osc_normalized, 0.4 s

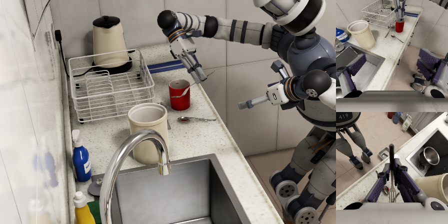R 420 -53 965, -33 64 -70, 68 67 29, 9. L 334 230 1014, 39 -76 -52, -90 -44 -3, 120. Camera 796 1392 1724, -15 -85 -51, -98 21 -7

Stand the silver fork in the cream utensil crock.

[0.131, -0.350, 0.159, 0.406, 0.431, -0.453, 1.00, 0.000, 0.000, 0.000, 0.000, 0.000, 0.000, -1.00]
